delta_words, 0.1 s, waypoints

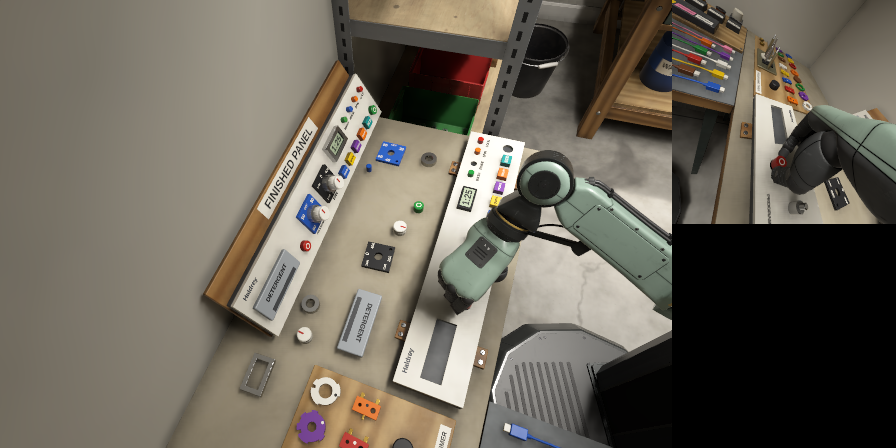R 158 740 271, -2 100 -1, -78 -2 -62, 7, tips 19 38 148, 21 74 150, 8 54 76, -13 51 68. Camera 1646, -9 85 51, 99 10 0

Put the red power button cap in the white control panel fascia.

R down 5 close 7t501508497i501491497m500500500r500500500
